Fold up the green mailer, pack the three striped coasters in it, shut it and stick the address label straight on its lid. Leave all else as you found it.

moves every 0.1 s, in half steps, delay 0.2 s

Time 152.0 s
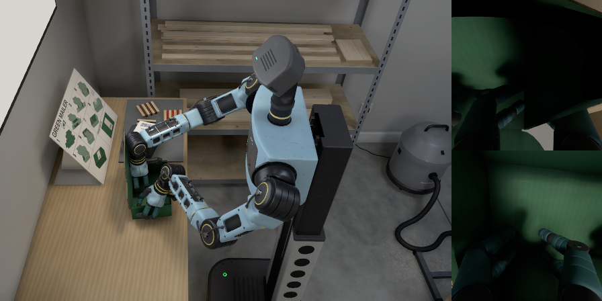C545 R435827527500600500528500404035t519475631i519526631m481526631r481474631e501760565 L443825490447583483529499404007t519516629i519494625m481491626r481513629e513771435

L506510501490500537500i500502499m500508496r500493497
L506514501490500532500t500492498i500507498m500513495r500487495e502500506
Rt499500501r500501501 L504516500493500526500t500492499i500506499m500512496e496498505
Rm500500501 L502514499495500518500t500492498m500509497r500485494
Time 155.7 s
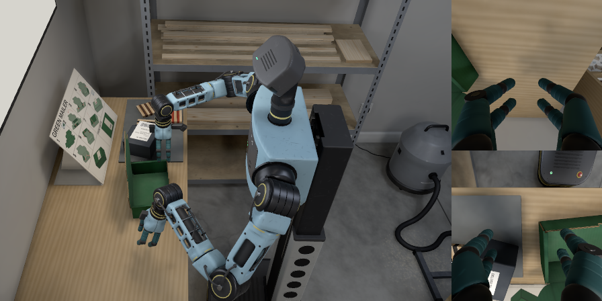C545 R457807561500600499508499400103t518440631i519560631m481559631r481441631e525748596 L453802447463593498508501400035t519525631i519474631m481475631r481526631e522769392

R534504566502504499500 L513488390497506507500
R526512550502504499500 L510488423
R521524537 L507492455499502503500
R514528526
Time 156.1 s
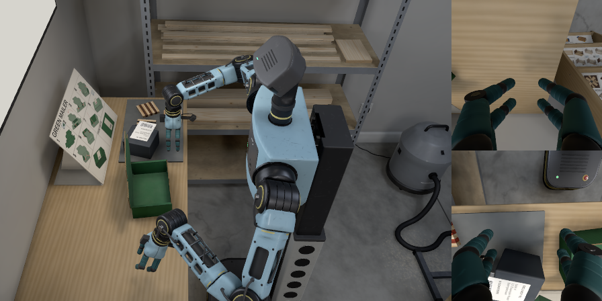C545 R465807575500600500506500400103t518440631i519560631m481559631r481441631e534736604 L455801426459591499503501400035t519525631i519474631m481475631r481526631e533760374

R510520515500502500500
hold
hold
hold
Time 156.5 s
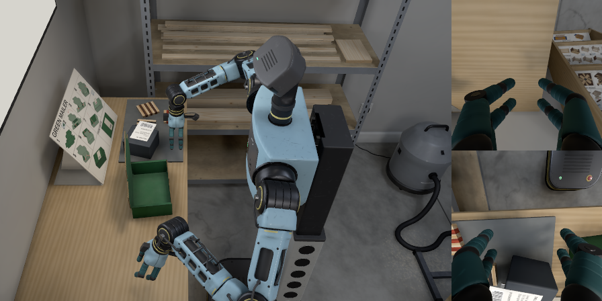C545 R467811580500600500504500400103t518440631i519560631m481559631r481441631e535733605 L456800420458591500502500400035t519525631i519474631m481475631r481526631e536756370

hold
R502500499
L502500499
L505500497
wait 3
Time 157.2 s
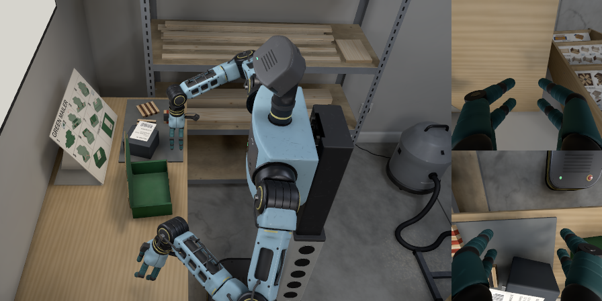C545 R467811581500600500504500400103t518440631i519560631m481559631r481441631e536733605 L456800420458591499502500400035t519525631i519474631m481475631r481526631e536756370

hold
B500498500
B500491501
B501479503
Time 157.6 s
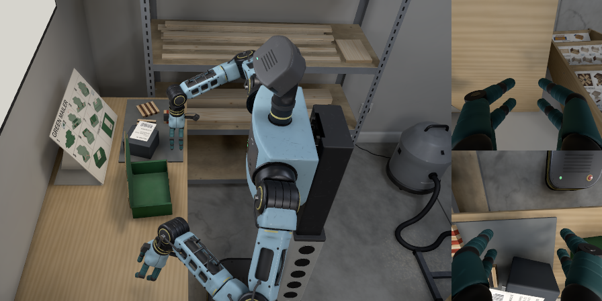C545 R467811580500600500504500400103t518440631i519560631m481559631r481441631e536733605 L456800420458591500502500400035t519525631i519474631m481475631r481526631e537755369

B502465505
B502454507
B502446508
B502441509
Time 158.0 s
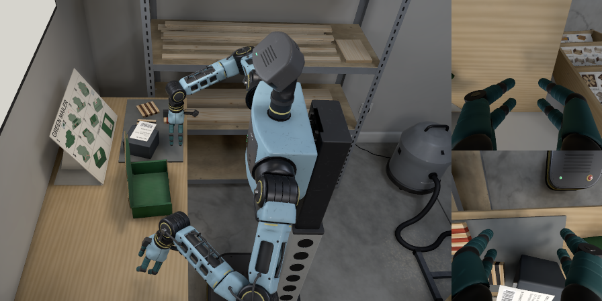C545 R465811588500600501505501400103t518440631i519560631m481559631r481441631e534733613 L456800428458591500503501400035t519525631i519474631m481475631r481526631e537755377

B503439509
B503440509
B502444508
B502451507
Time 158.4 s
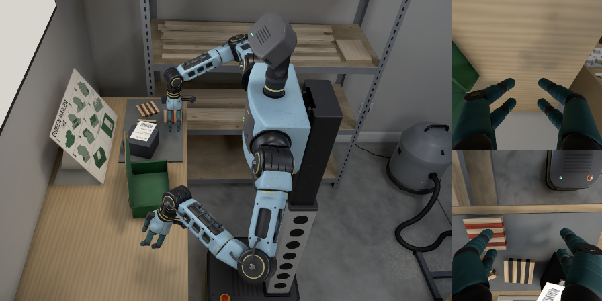C545 R461811611500600500507500400103t518440631i519560631m481559631r481441631e529733636 L456800451458591498505500400035t519525631i519474631m481475631r481526631e538755400

B502461506
L503500493500500500500 B501473504
B500486502
hold
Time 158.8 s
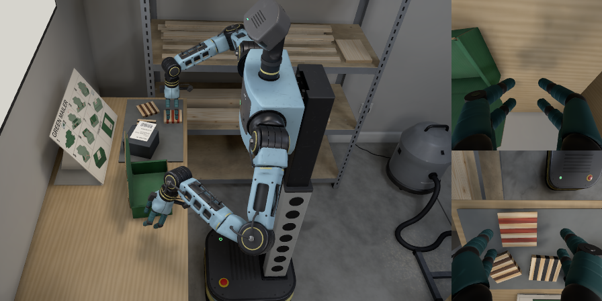C545 R457812629500600500509500400103t518440631i519560631m481559631r481441631e525733655 L455800468458591497507500400035t519525631i519474631m481475631r481526631e538755420

hold
hold
hold
hold
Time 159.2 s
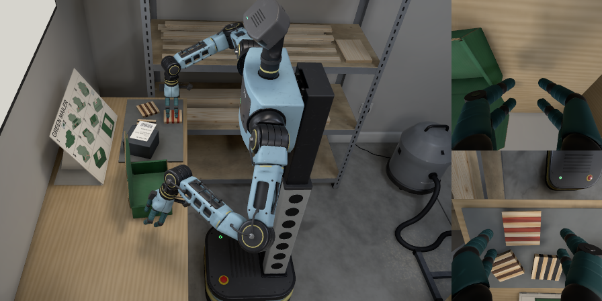C545 R457811629500600500509500400103t518440631i519560631m481559631r481441631e524733659 L455800469458591497508500400035t519525631i519474631m481475631r481526631e538755423

hold
hold
L503500498
hold
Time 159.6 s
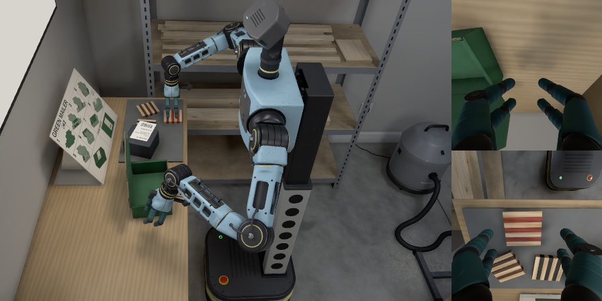C545 R457811630500600500509500400103t518440631i519560631m481559631r481441631e524733659 L455800469458591497508500400035t519525631i519474631m481475631r481526631e538755423

hold
hold
R502514503
R502528506
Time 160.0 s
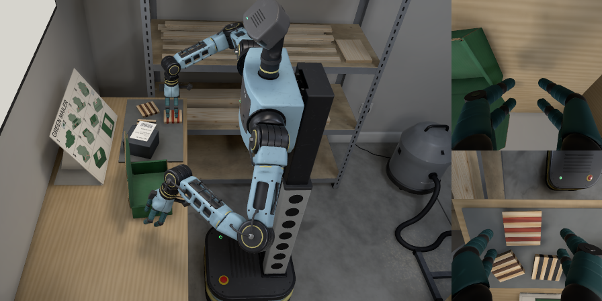C545 R457811630500600500509500400103t518440631i519560631m481559631r481441631e524733659 L455800469458591497508500400035t519525631i519474631m481475631r481526631e538755423

R502548511500498500500
R503560512
R504568510
R503566505
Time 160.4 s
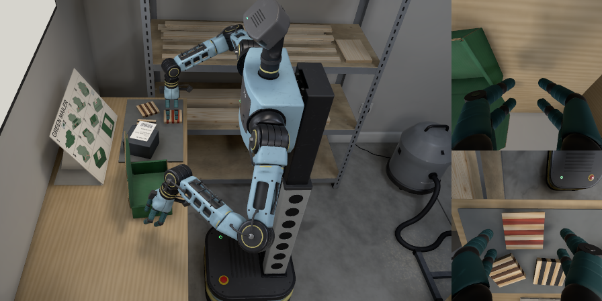C545 R457816631500600500510500400103t518440631i519560631m481559631r481441631e524735658 L455800469458591497508500400035t519525631i519474631m481475631r481526631e538755423

R503546501
R502526499
hold
Rt500505500i500494500m500495500r500505500
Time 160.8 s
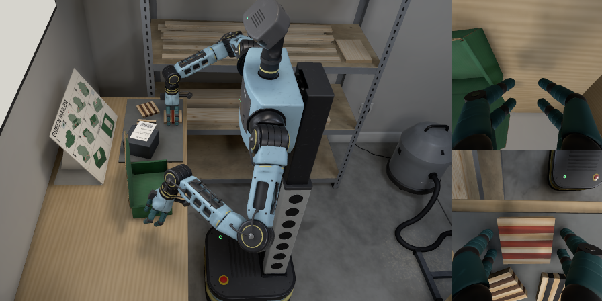C545 R457825632500600500510500401103t518440631i519560631m481559631r481441631e524741656 L455800469458591497508500400035t519525631i519474631m481475631r481526631e538755423

Rt500511500i500488500m500488500r500511500
Rt500511500i500488500r500511500
Rt500511500i500489500m500489500r500511500
Rt500504501i500493501m500493501r500506501
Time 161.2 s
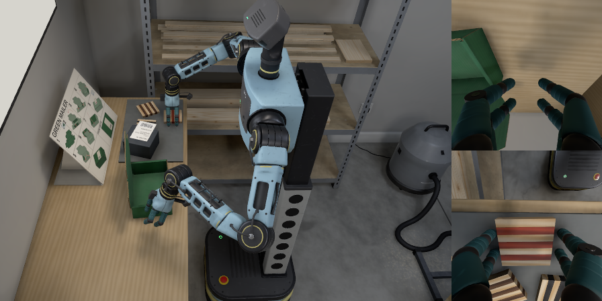C545 R457826632500600500510500401089t518447631i519553631m481553631r481447631e524742655 L455800469458591497508500400035t519525631i519474631m481475631r481526631e538755423

Rt500510500i500483500m500483500r500516500
Rt500517500i500473499m500474499r500526499
Rt500518499i500472498m500473498r500527498
hold
Ri500472498
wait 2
R503490501
R503478498
R507464481
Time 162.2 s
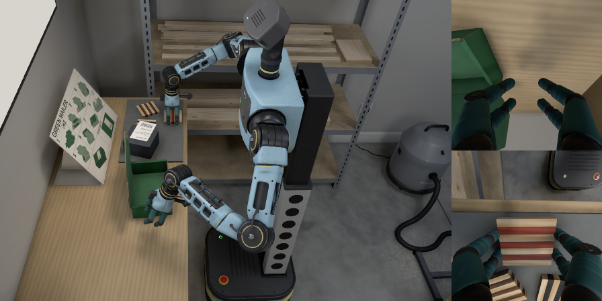C545 R457826632500600500510500401078t518453631i519547631m481547631r481453631e524742655 L455800469458591497508500400035t519525631i519474631m481475631r481526631e538755423

R513452457500498500500
R521440428
R524430407
R523426391500498500500
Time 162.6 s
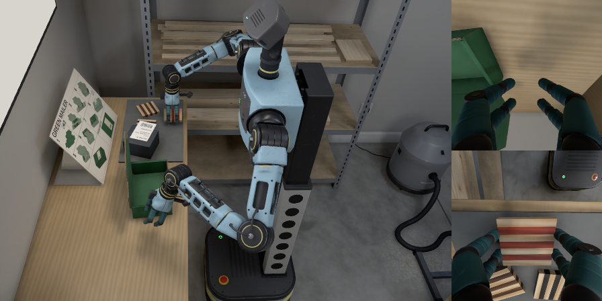C545 R457822630500600500510500401078t518453631i519547631m481547631r481453631e524739656 L455800469458591497508500400035t519525631i519474631m481475631r481526631e538755423

R521430380
R517440373
R512450369497496499500
R507458365
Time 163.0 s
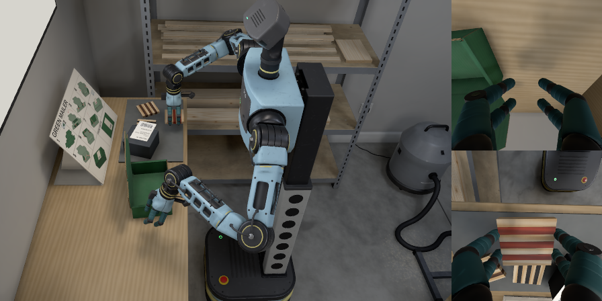C545 R461811614500600501511501401078t518453631i519547631m481547631r481453631e523739656 L455800469458591497508500400035t519525631i519474631m481475631r481526631e538755423

R503462361
R498466357500498500500
R494468355500496500500
R490472353e417554394
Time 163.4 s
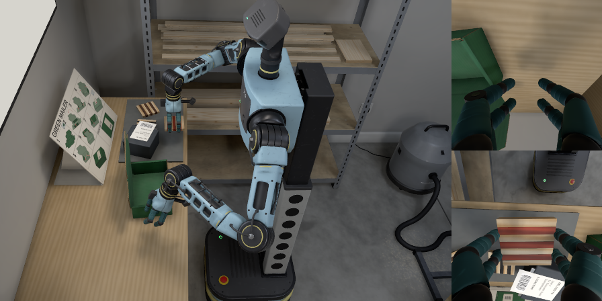C545 R462804594500600500513500401078t518453631i519547631m481547631r481453631e516750648 L455800469458591497508500400035t519525631i519474631m481475631r481526631e538755423

R487476352e408526399
R484480354498498501500e400498405
R482484355498498501500e403486403
R480492359498496501500e417488394
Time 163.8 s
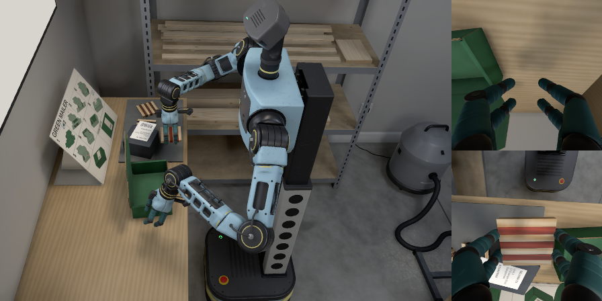C545 R461800571501600500514500401078t518453631i519547631m481547631r481453631e503760632 L455800469458591497508500400035t519525631i519474631m481475631r481526631e538756423

R478498363
R471510364
R466520368498498501500
R462530375498498501500
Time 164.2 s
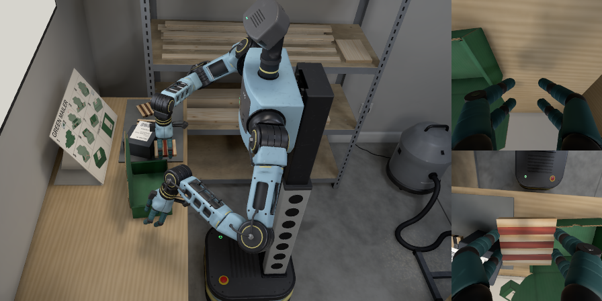C545 R457798549500600501516501401078t518453631i519547631m481547631r481453631e489758616 L455800469458591497508500400035t519525631i519474631m481475631r481526631e538755423

R461534385
R465534406498498501500
R471530428
R482520457
